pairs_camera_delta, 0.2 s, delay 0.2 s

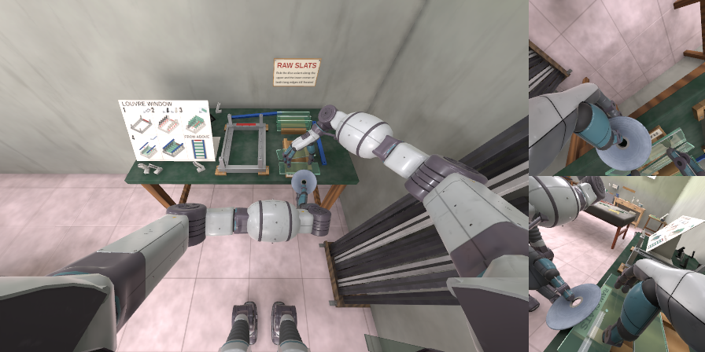R 174 -68 885, 0 74 67, -99 7 -8, 88, tips 21 2 153, 34 111 155, 10 111 153. L 186 66 866, 7 -76 64, 3 -64 -76, 2, tips 17 -43 154, 34 -67 154, 8 -63 153. Base. Head 0 54. Camera 728, 0 -58 -81

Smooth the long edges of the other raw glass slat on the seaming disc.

R: position x=+3 y=+14 z=+14 rotation rx=-1.4 ry=-0.9 rz=+0.7 grip=-2 thumb thumb_x=+1 thumb_y=+3 thumb_z=+1 index index_x=+0 index_y=+0 index_z=+0 middle middle_x=+0 middle_y=+0 middle_z=+1 | L: position x=-16 y=+0 z=+9 rotation rx=-1.5 ry=-0.8 rz=-0.2 grip=-2 thumb thumb_x=+12 thumb_y=-34 thumb_z=-13 index index_x=-3 index_y=+14 index_z=-5 middle middle_x=-1 middle_y=+9 middle_z=-5 | base forward=+0 left=+0 turn_left=+0.0
